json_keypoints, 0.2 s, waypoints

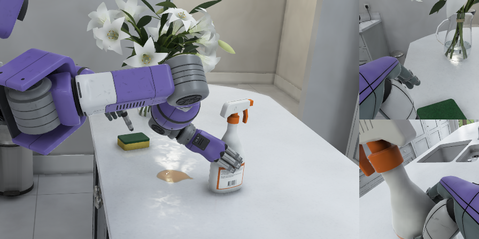R 563 -409 100, 75 -28 -60, -35 -93 0, 50, tips 15 15 124, 20 79 125, 4 79 126, -13 78 122. L 590 -5 100, 47 -16 -87, -45 -89 -8, 88, tips 15 5 125, 21 -97 127, 4 -98 125, -12 -99 122. Camera -601 -916 660, 81 48 -34, 53 -85 8
{"right": {"points": [473.6, -375.0, 172.5, 575.5, -376.0, 100.2, 550.8, -441.3, 99.9], "thumb": [14.9, 14.6, 124.3], "index": [20.1, 79.5, 125.4], "middle": [4.1, 79.3, 125.5], "ring": [-12.5, 78.1, 121.8]}, "left": {"points": [534.4, 13.8, 204.0, 566.0, -52.6, 95.0, 614.8, 43.1, 104.1], "thumb": [15.3, 5.2, 124.5], "index": [20.7, -96.8, 126.8], "middle": [4.2, -98.4, 125.1], "ring": [-12.5, -99.0, 121.7]}}

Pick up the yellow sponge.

{"right": {"points": [473.3, -374.0, 173.2, 575.3, -374.7, 100.8, 550.4, -440.4, 100.4], "thumb": [13.9, 13.6, 124.3], "index": [20.1, 80.5, 125.4], "middle": [4.1, 80.3, 125.5], "ring": [-12.5, 79.1, 121.8]}, "left": {"points": [543.3, 10.9, 187.0, 574.9, -55.8, 78.0, 623.9, 40.1, 87.1], "thumb": [15.2, 5.1, 124.5], "index": [20.8, -101.2, 125.0], "middle": [4.2, -98.2, 125.1], "ring": [-12.5, -98.9, 121.7]}}
